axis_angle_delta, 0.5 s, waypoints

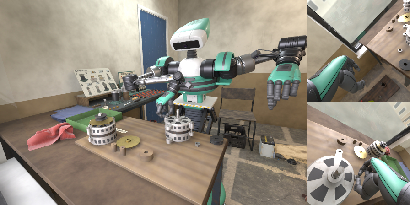R 396 -10 98, -1 1 -100, 87 -49 -2, 2, tips 18 34 106, 18 57 108, 6 45 63, -10 43 56, -22 42 51. L 399 417 221, 0 1 -100, -98 21 0, 19, tips 15 -23 124, 15 -71 125, 6 -44 74, -10 -40 66, -21 -39 60. Base. Camera 1018 360 371, -79 -56 -25, -57 82 -5

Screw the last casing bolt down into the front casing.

right position: 0.0 0.0 0.0; gripper: 0.8; thumb: 0.0 -0.5 0.0; index: -0.1 0.4 0.0; middle: 0.0 0.0 0.0; ring: 0.0 0.0 0.0; little: 0.1 0.0 0.0
left position: 0.1 0.0 0.0; gripper: 1.9; thumb: 0.0 0.0 0.0; index: 0.0 0.0 0.0; middle: 0.0 0.0 0.0; ring: 0.0 0.0 -0.1; little: 0.0 0.0 0.0
base: 0.0 0.0 0.0
